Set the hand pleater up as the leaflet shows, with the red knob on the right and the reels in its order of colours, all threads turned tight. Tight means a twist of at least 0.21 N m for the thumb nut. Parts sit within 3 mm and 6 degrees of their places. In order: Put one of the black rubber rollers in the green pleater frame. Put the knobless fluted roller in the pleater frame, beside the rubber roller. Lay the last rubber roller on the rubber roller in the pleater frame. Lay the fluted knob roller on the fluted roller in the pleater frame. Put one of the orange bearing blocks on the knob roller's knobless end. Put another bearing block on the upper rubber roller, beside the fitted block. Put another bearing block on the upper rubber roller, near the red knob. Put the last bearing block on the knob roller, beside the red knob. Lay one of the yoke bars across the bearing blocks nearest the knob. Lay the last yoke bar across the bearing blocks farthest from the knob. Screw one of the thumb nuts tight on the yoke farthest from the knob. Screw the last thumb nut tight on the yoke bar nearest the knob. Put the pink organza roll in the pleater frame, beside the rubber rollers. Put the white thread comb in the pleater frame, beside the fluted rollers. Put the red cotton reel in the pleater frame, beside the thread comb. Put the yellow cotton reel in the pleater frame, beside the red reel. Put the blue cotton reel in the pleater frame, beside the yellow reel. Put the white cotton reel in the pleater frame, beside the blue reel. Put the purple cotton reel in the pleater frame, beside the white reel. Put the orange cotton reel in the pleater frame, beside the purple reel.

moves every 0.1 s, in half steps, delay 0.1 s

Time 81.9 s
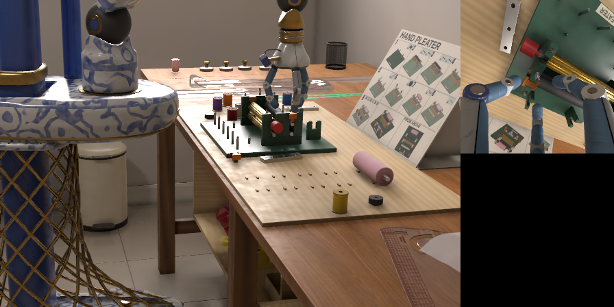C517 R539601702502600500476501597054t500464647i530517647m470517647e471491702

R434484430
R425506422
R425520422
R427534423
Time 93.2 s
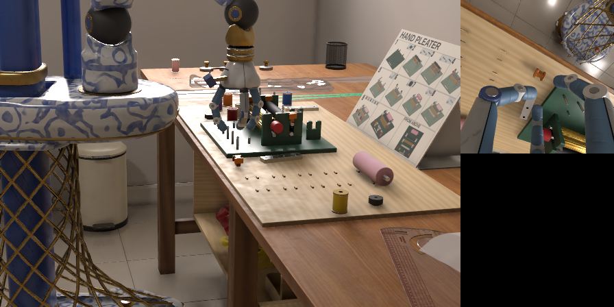C517 R509607663501600499477501597038t500489637i531518646m469518647e455489688

R498504507t500477509i502501500m498501500
R498512513500498500500t500479506i505503500m495503500
R496530518
R494546521500498500500
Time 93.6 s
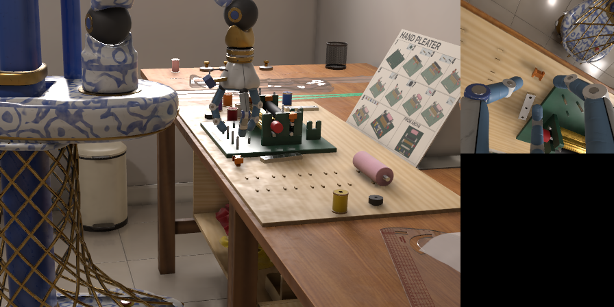C517 R509609664501600499476501597056t500465646i531518647m469518647e455489688

R496544518500498500500i502501500m498501500
R498530511500498500500
R498514507
R501504502
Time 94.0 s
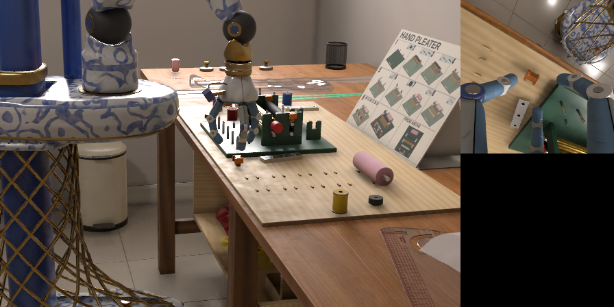C517 R508617667500600500475501597065t500459646i535520646m465520647e459491686

hold
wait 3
Ri493496502m507496502
hold
Ri493496502m507496502
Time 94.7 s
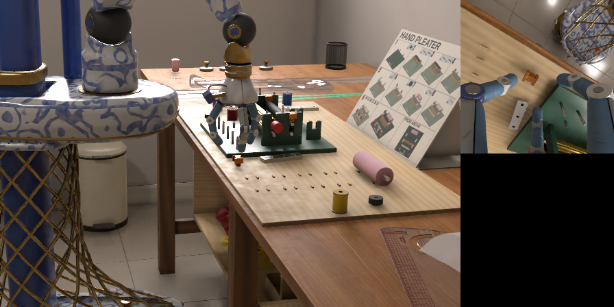C517 R508617668500600499475501597062t500459646i533519648m467519648e459491686

Ri491495500m509495500
Ri490494499m510494499
Ri489494498m511494498
Ri491495498m509495498
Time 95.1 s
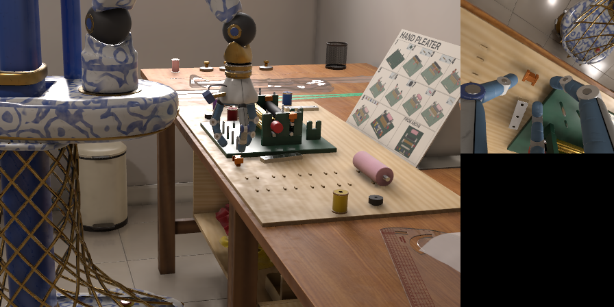C517 R508617668500600499475501597048t500459646i524514648m476514648e459491686

hold
hold
hold
R500516500i499499500
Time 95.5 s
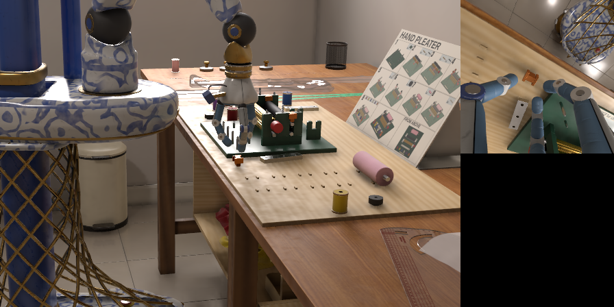C517 R508617668500600499475501597036t500459646i516509647m484509647e459491686

R500530500
R498536501
R497532499
R498520501
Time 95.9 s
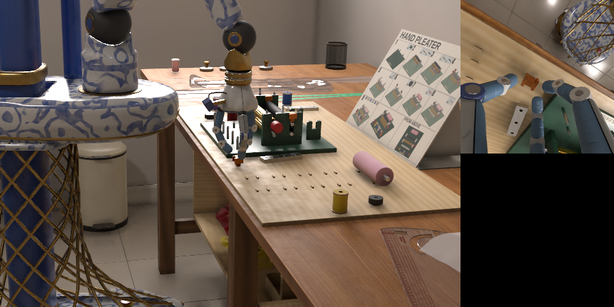C517 R508622667500600500475501597035t500459646i515509647m484509647e462494684

R502508499
hold
hold
Rt500504500i498499500m502499500
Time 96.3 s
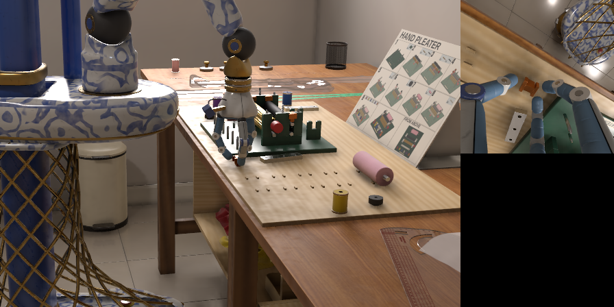C517 R508625667500600499475501597035t500459646i515509647m484509647e463495683

Rt500502501
Rt500502501i498499500m502499500
Rt500502501i498499500m502499500
Rt500502501i498499500m502499500
Rt500503501i498499500m502499500
Ri498499500m502499500
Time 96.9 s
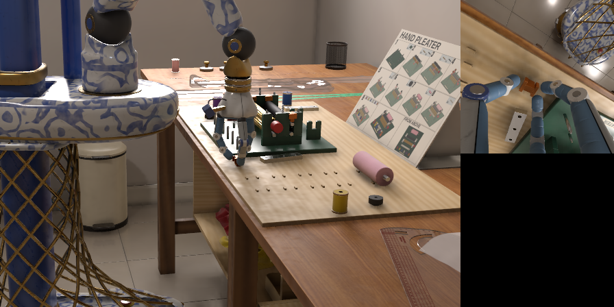C517 R508625667500600499475501597026t500464648i512507647m488507647e463495683

Rt500503501i498499500m502499500
Rt500504500i498499500m502499500
Rt500505500i498499500m502499500
Rt500505500m502499500
Rt500505500m502499500
